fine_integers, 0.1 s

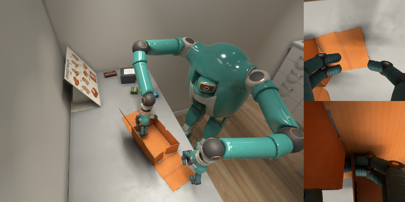R 552 -87 2, 30 1 -95, 27 96 9, 0, tips 0 -12 127, 12 5 126, -12 3 129. L 541 262 81, 6 -23 -97, 45 87 -18, 45, tips 0 32 130, 12 -31 131, -12 -30 130. Base. Camera 906 429 831, -48 -56 -68, -77 64 2
55225,-8667,203,4049,28080,735,0,0,-1203,12717,1152,452,12634,-1152,322,12888,54083,26217,8109,6896,29347,-3261,4542,0,3208,13001,1151,-3078,13056,-1151,-3010,13024,0,0,0

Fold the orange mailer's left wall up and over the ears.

55190,-9041,-1867,3868,28206,576,0,0,-75,12225,1152,-422,12503,-1152,-427,12564,54394,26183,5908,6894,29380,-3260,4541,0,3194,12940,1152,-3142,13096,-1152,-3054,13076,-4,5,0
